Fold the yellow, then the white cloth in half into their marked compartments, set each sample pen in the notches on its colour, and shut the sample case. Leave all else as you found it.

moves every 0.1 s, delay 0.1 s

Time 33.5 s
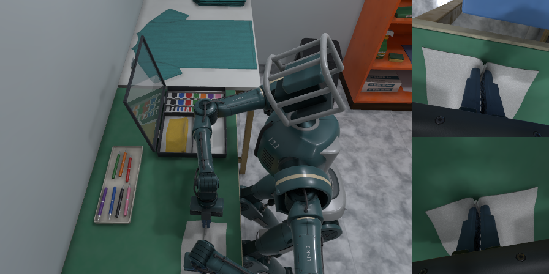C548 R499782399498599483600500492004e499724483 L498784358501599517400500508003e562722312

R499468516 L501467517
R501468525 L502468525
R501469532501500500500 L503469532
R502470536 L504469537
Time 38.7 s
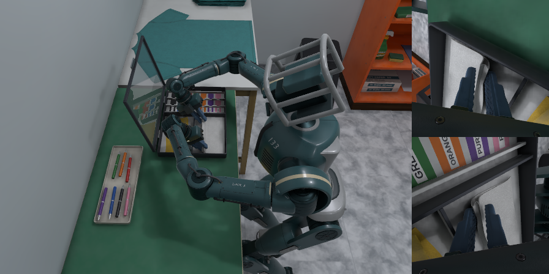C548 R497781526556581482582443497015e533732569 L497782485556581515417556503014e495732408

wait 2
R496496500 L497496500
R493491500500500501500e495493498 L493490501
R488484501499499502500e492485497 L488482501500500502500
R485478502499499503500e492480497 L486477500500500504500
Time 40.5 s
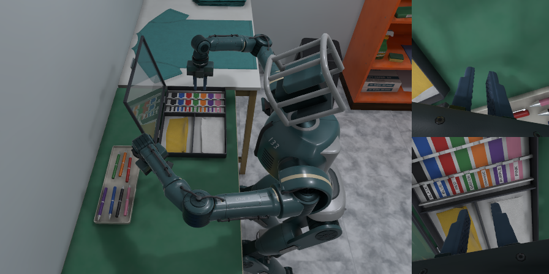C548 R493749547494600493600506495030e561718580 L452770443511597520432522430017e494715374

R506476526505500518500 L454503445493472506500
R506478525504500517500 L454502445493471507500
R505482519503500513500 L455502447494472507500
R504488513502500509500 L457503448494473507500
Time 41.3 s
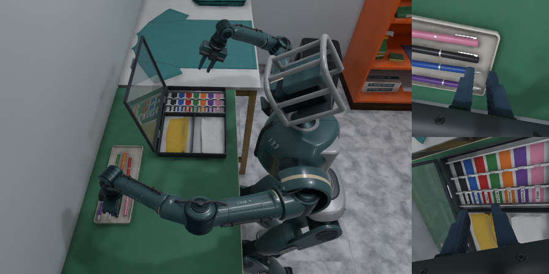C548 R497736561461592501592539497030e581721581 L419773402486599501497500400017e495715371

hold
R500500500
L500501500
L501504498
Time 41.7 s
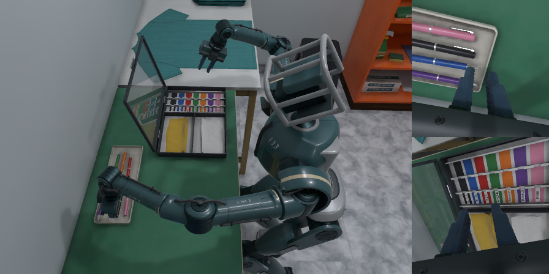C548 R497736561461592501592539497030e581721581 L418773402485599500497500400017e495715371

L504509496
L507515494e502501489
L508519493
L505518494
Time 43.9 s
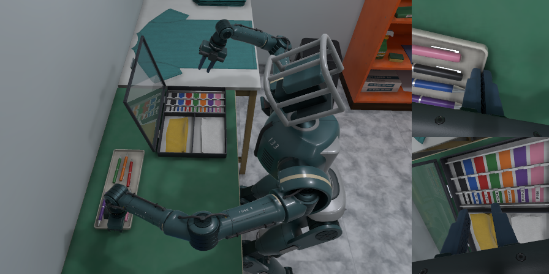C548 R497736561461592501592539497030e581721581 L424784389485599500497500400002e499718357

L522499474
L530499484e519492468
L536500492e520491470
L540500496
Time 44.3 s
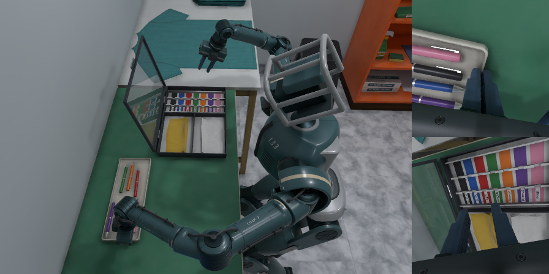C548 R497736561461592501592539497030e581721581 L434784382485599500498500400002e505717347

L541501498
L542500499
L542500500
L542501500
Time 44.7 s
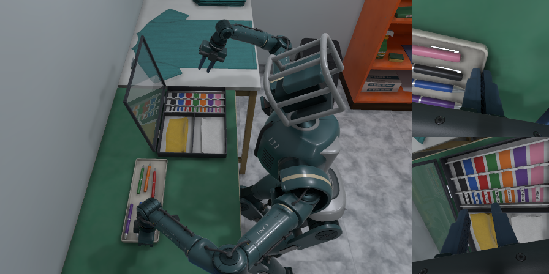C548 R497736561461592501592539497030e581721581 L451784381484599500498500400002e514715335

L539501500500502499500e521499482
L530501499e516497488
L520501500
L510501500
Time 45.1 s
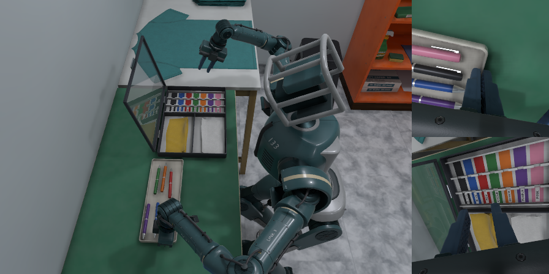C548 R497736561461592501592539497030e581721581 L465784381484599500497500400002e523715328

L504501500
hold
hold
L501501500500500499518
hold
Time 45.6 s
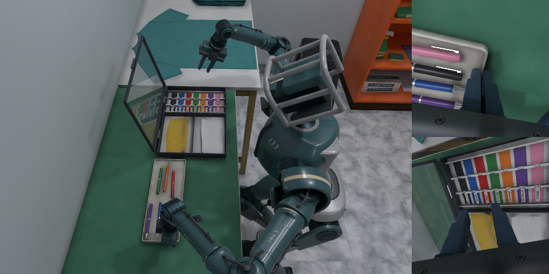C548 R497736561461592501592539497030e581721581 L467784381485599500497500400003e524715327

hold
hold
hold
hold
L500490499
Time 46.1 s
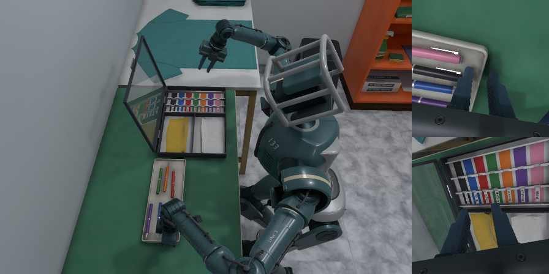C548 R497736561461592501592539497030e581721581 L467784381485599500497500400020e524715327

L500481499500502500500
L499475497499507500500
L498477494499514499500
L496485490498522499500
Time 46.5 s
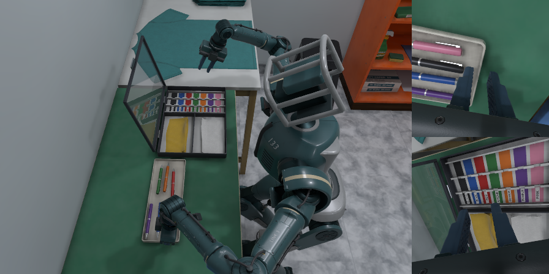C548 R497736561461592501592539497030e581721581 L467777380485599500493499400020e525713326

L495493486497530498500
L496498484497533497500e503498498
L495498484497533497500
L495498485497533498500
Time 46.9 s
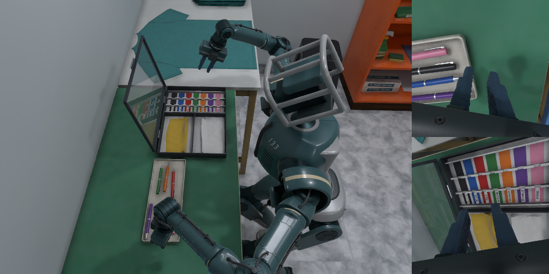C548 R497736561461592501592539497030e581721581 L465773375489599503455498411020e527712325

L496499485497533498500
L496498484497534498500
L495498484497533497500
L495498484497533497500
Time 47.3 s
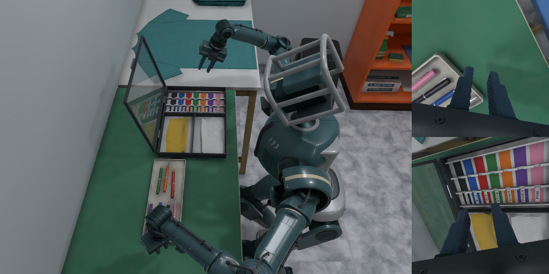C548 R497736561461592501592539497030e581721581 L463772369494600503419497442020e528713324

L495498486497532498500e499497501
L496498488498525499500
L498499492498517499500
L499500496
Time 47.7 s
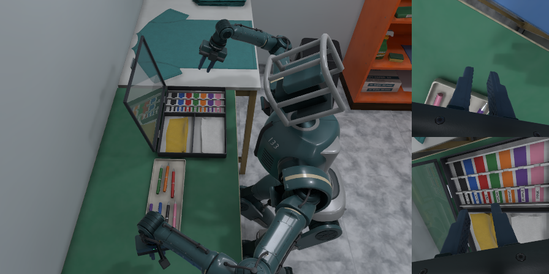C548 R497736561461592501592539497030e581721581 L461771362499600501401500484020e527712325

hold
L500500500500500500500
L500500500
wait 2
B499498500
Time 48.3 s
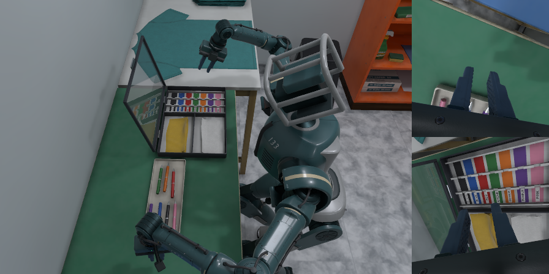C548 R497736561461592501592539497030e581721581 L461772362500600500401500489020e527712325

B499494499
B498489498
B498484496
B497480495
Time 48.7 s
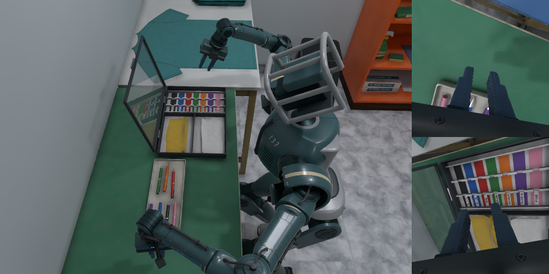C548 R498736566461592501592539497030e583721585 L462772366500600500401500489020e527712329

B496476495
B495473495
B495470494
B495467493
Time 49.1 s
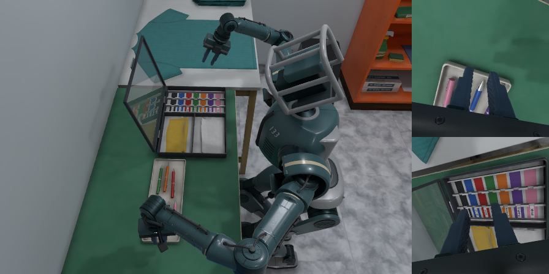C548 R502736576461592502592539495030e586721592 L463772377500600500400500491020e527712338

B495465492
B494463492
B494462492
B494461492
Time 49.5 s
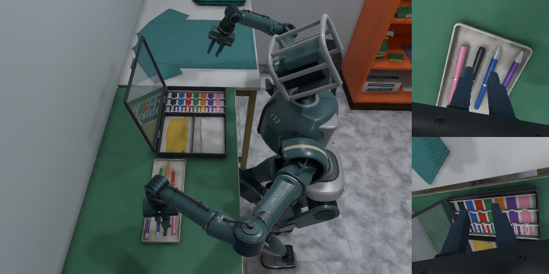C548 R508736593461592503592539493030e592721607 L464772395500600500400500493020e527712354

B494461492
B494462492
B494463492
B494465492
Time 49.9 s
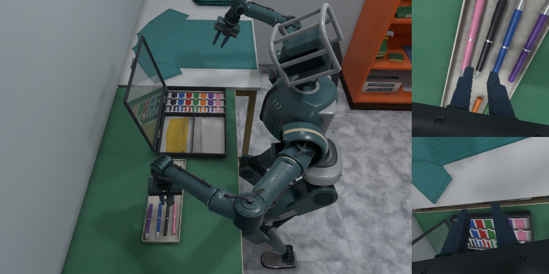C548 R515736611461592504592539491030e599721623 L466771414500600500400500495020e528712372

R500500500 B494466493
B495469494
B496472494
B496476495
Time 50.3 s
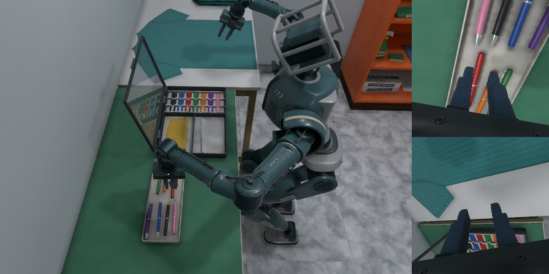C548 R521736626461592504591539489030e606721637 L468772431500600500400500497020e530712387

B497480496
B497483496
B498487497
B499492498
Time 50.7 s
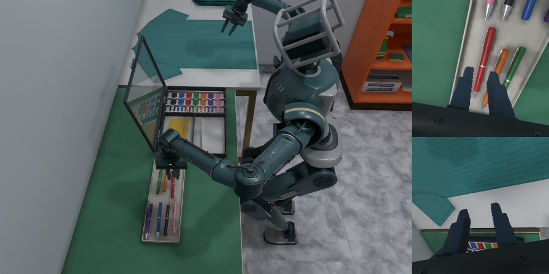C548 R525736635461592505591539488030e610721646 L469772440500600500400500499020e531712397

hold
hold
hold
hold
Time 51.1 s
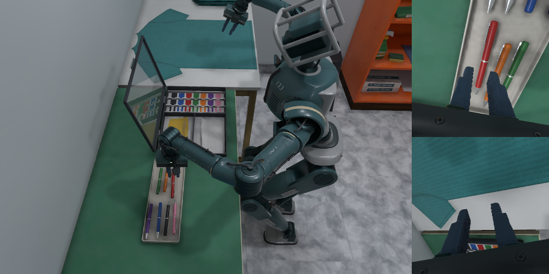C548 R525736637461592505591539488030e611721648 L469772442500600500400500499020e531712399

hold
L499505500
L499511501
L498519501
L498524501
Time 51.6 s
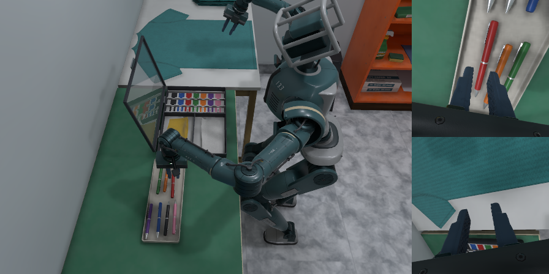C548 R525736637461592505591539488030e611721647 L469774442500600500400500499020e530713399

L498524501
L499521501
L499515501
L500509501
